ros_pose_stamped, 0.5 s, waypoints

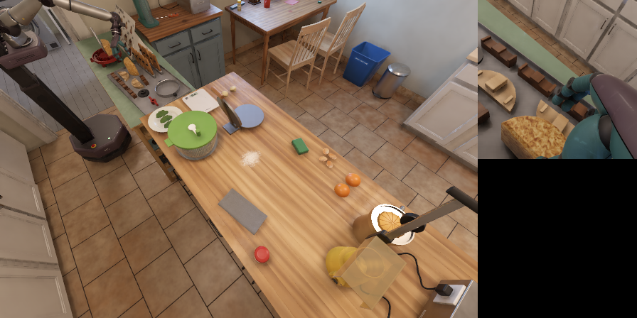R 574 -338 1008, 12 -29 -95, -93 -37 0, 67, tips 15 6 124, 24 88 125, 6 87 125, -10 40 66, -22 39 59. Base. Camera 374 -2006 1852, 31 42 -85, 79 -62 -2
pose: {position: {x: 0.5739, y: -0.3381, z: 1.0080}, orientation: {x: 0.818, y: -0.553, z: 0.131, w: 0.088}}
gripper: {position: 0.0665}
thumb: {thumb_x: 0.0149, thumb_y: 0.0059, thumb_z: 0.1244}
index: {index_x: 0.0237, index_y: 0.0876, index_z: 0.1255}
middle: {middle_x: 0.0062, middle_y: 0.0872, middle_z: 0.1253}
ring: {ring_x: -0.0100, ring_y: 0.0400, ring_z: 0.0659}
little: {little_x: -0.0217, little_y: 0.0390, little_z: 0.0591}
base: {forward: 0.0000, left: 0.0000, turn_left: 0.000}

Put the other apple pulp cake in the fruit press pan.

pose: {position: {x: 0.5771, y: -0.3230, z: 0.9939}, orientation: {x: 0.820, y: -0.550, z: 0.130, w: 0.087}}
gripper: {position: 0.0662}
thumb: {thumb_x: 0.0149, thumb_y: 0.0062, thumb_z: 0.1244}
index: {index_x: 0.0236, index_y: 0.0874, index_z: 0.1255}
middle: {middle_x: 0.0062, middle_y: 0.0870, middle_z: 0.1253}
ring: {ring_x: -0.0101, ring_y: 0.0400, ring_z: 0.0661}
little: {little_x: -0.0211, little_y: 0.0393, little_z: 0.0588}
base: {forward: 0.0000, left: 0.0003, turn_left: 0.000}
